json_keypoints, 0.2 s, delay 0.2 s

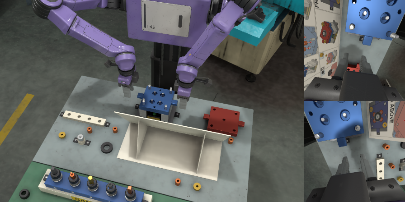R 310 -116 955, 0 2 -100, 100 -2 0, 32. L 316 130 955, 0 1 -100, -100 2 0, 32. Base. Camera 1172 202 1975, -62 -15 -77, -24 97 0
{"right": {"points": [310.3, -118.4, 1074.7, 284.3, -115.9, 954.8, 336.1, -116.9, 954.7]}, "left": {"points": [316.4, 129.2, 1075.1, 290.2, 130.7, 955.2, 342.0, 129.7, 955.0]}, "base": [0.0, 0.0, 0.000]}

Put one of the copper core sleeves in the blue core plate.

{"right": {"points": [311.9, -119.0, 1075.6, 285.9, -117.0, 955.6, 337.7, -118.0, 955.6]}, "left": {"points": [316.6, 129.8, 1075.2, 290.4, 131.2, 955.3, 342.1, 130.3, 955.2]}}
